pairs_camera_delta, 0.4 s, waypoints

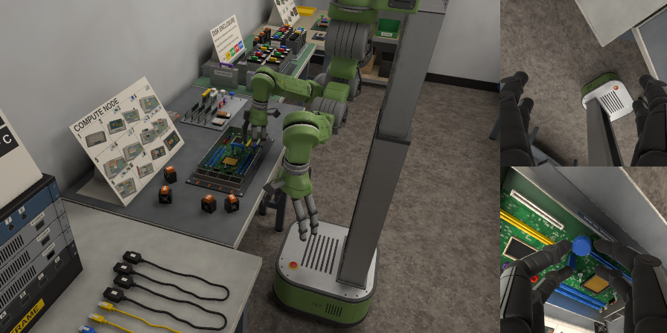R 7 -90 1511, -17 84 52, 37 54 -76, 28, tips 19 -22 147, 18 22 147, -18 22 147, -18 -22 146. L 100 127 1012, -4 81 58, -58 -49 65, 126, tips 18 74 147, 18 -74 147, -18 -74 147, -18 74 147. Base. Camera 863, 4 -81 -58

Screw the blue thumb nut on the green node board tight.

R: position x=-4 y=+5 z=+2 rotation rx=-0.6 ry=-6.6 rz=+0.5 grip=-3 thumb thumb_x=+0 thumb_y=+3 thumb_z=+0 index index_x=+0 index_y=-3 index_z=+0 middle middle_x=+0 middle_y=-3 middle_z=+0 ring ring_x=+0 ring_y=+2 ring_z=+0 | L: position x=+0 y=+0 z=+0 | base forward=+0 left=+0 turn_left=+0.0
